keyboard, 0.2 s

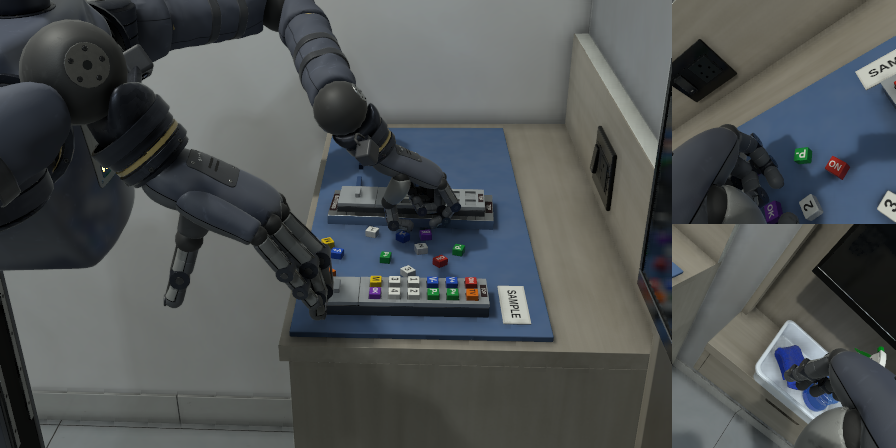R -86 382 611, 0 100 0, 100 0 0, 96, tips 15 -12 123, 21 106 124, 4 106 125, -13 107 122, -28 104 102. L 106 604 1121, 4 100 0, -99 3 -14, 12, tips 18 -28 106, 18 -66 108, 7 -43 74, -10 -40 66, -22 -39 59. Base. Camera 643, -1 47 89, 100 3 0

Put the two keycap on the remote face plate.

L> d1 f17 s7 q3
